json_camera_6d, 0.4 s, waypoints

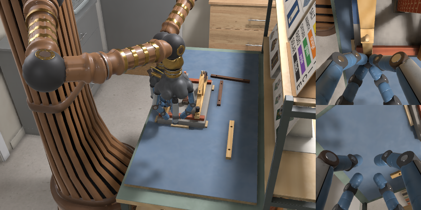R 61 37 1312, 5 79 61, 100 -7 0, 37, tips 0 -28 179, 28 0 179, 0 29 179, -29 0 179. L 33 -15 1542, 5 80 60, 84 -35 40, 11, tips 0 15 179, 16 0 179, -1 -16 179, -15 0 179. Base. Camera 1052, -5 -79 -61
{"right": {"position": [0.061, 0.037, 1.312], "rotation": [-0.041, -0.610, 0.791, 0.998, -0.066, 0.001], "gripper": 0.037, "thumb": [0.000, -0.028, 0.179], "index": [0.028, 0.000, 0.179], "middle": [0.000, 0.029, 0.179], "ring": [-0.029, 0.000, 0.179]}, "left": {"position": [0.033, -0.015, 1.542], "rotation": [-0.533, -0.490, 0.689, 0.844, -0.355, 0.401], "gripper": 0.011, "thumb": [0.000, 0.015, 0.179], "index": [0.016, 0.000, 0.179], "middle": [-0.001, -0.016, 0.179], "ring": [-0.015, 0.000, 0.179]}, "base": [0.000, 0.000, 0.000]}

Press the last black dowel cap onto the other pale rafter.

{"right": {"position": [0.061, 0.037, 1.312], "rotation": [-0.041, -0.611, 0.791, 0.998, -0.066, 0.001], "gripper": 0.037, "thumb": [0.000, -0.028, 0.179], "index": [0.028, 0.001, 0.179], "middle": [0.000, 0.028, 0.179], "ring": [-0.029, 0.000, 0.179]}, "left": {"position": [0.033, -0.011, 1.545], "rotation": [-0.534, -0.490, 0.689, 0.844, -0.355, 0.402], "gripper": 0.000, "thumb": [-0.001, 0.008, 0.176], "index": [0.004, 0.000, 0.173], "middle": [0.001, -0.005, 0.174], "ring": [-0.008, 0.000, 0.176]}, "base": [0.000, 0.000, 0.000]}
